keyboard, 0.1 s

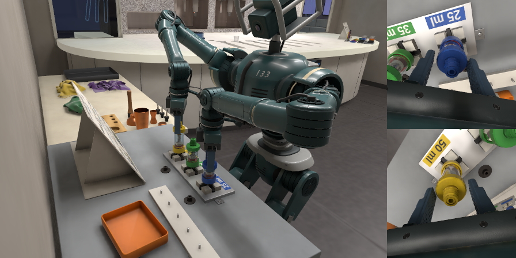R -43 411 940, 0 100 1, -8 1 -100, 54. L 63 444 748, 0 100 0, 2 0 -100, 54. Base. Camera 548, 1 41 91, 100 -3 0

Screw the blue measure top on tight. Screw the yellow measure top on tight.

R> q13 L> q13
